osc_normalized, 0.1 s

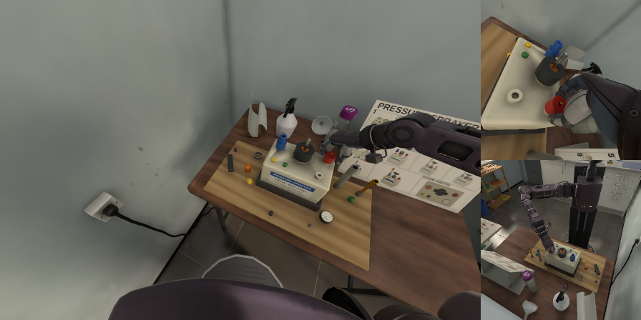R 483 -240 194, -1 0 -100, 73 68 -1, 34, tips 13 16 104, 20 62 105, 5 63 106, -8 33 55, -18 33 50. Base. Camera 124 6 611, 59 8 -80, 12 -99 0

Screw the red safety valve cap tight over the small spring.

[0.006, 0.001, 0.001, 0.008, 0.003, 0.078, 0.15, 0.000, 0.000, 0.000, 0.000, 0.000, 0.000, 0.000, 0.000, 0.000, 0.000, 0.000, 0.000, 0.000, 0.000, 0.000, 0.000, 0.000, 0.000]
